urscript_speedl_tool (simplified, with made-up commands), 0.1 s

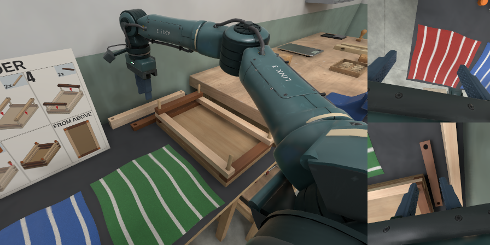R -131 295 541, 0 100 -1, -62 0 78, 39. L -618 214 -62, 0 100 0, 78 0 63, 110. Base. Head -39 38. Camera 425, 0 61 79, 100 0 0

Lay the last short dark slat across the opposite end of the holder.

right: speedl(in_tool([0.024, 0.013, 0.147, 0.00, 0.00, 0.00]), a=5)
right: rq_move(164)
left: speedl(in_tool([0.000, 0.000, 0.000, 0.00, 0.00, 0.00]), a=5)
left: rq_move(0)
set_base([0.000, 0.000, 0.00])
set_head([0.00, 0.00])
